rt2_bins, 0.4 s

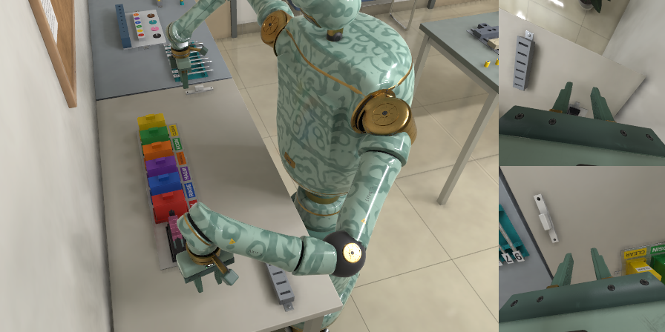R 267 -590 107, 1 0 -100, 16 99 0, 34. L 531 282 183, 0 0 -100, 100 0 0, 35. Base. Camera 669 751 1039, -32 -63 -71, -89 45 0

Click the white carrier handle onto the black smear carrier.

0 79 87 100 127 129 128 176 128 128 128 128 128 128 173 128 128 128
